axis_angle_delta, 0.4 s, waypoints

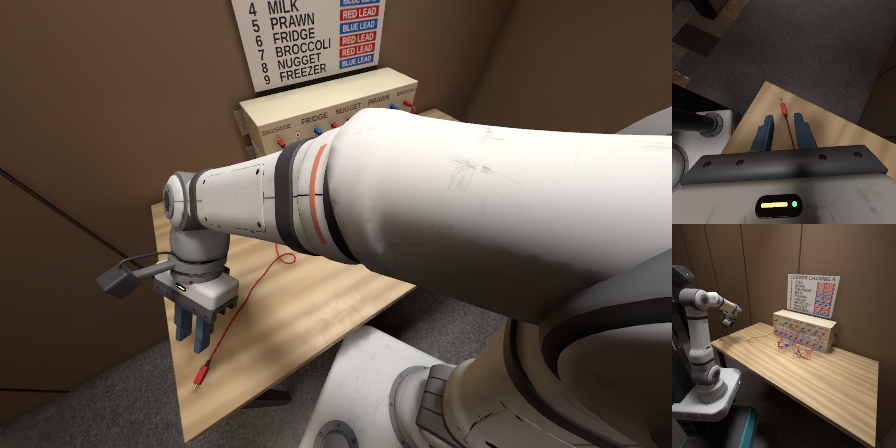R -35 420 104, -59 -1 -80, 0 100 -1, 29. Base. Head 26 52. Camera -9 183 491, 56 27 -78, 43 -90 0

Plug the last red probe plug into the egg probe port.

position: -3.5 -0.1 -4.3; rotation: -0.01 -0.07 1.00 10.7
base: 0.0 0.0 0.0
